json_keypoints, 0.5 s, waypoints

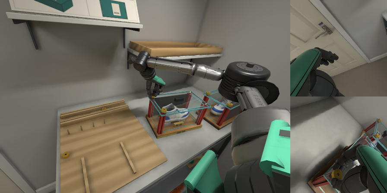R 500 -481 173, 1 0 -100, -3 -100 0, 16, tips 13 31 124, 23 61 124, 6 63 124, -10 42 56, -22 42 51. L 445 286 371, 0 1 -100, -100 0 0, 96, tips 15 12 123, 21 -106 124, 4 -106 125, -13 -107 122, -28 -104 102. Base. Head -42 26. Camera 127 -61 496, 61 -60 -52, -66 -75 9
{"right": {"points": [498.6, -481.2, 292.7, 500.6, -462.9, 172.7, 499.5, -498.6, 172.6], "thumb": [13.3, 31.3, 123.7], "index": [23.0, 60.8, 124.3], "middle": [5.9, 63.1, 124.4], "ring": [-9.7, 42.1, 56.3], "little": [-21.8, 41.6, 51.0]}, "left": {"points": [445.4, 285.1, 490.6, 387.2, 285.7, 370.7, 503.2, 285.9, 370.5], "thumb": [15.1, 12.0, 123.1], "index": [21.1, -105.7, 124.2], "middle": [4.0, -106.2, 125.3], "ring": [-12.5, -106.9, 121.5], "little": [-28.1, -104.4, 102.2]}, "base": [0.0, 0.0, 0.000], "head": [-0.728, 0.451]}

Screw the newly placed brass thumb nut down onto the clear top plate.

{"right": {"points": [498.6, -481.1, 293.6, 502.0, -471.3, 173.6, 495.3, -491.3, 173.7], "thumb": [16.2, 47.6, 118.6], "index": [22.2, 56.2, 123.4], "middle": [6.0, 54.7, 121.7], "ring": [-10.7, 43.0, 55.3], "little": [-21.5, 41.6, 50.9]}, "left": {"points": [444.6, 285.0, 490.9, 386.5, 285.5, 371.0, 502.5, 285.7, 370.9]}, "base": [-0.1, 0.1, 0.000]}
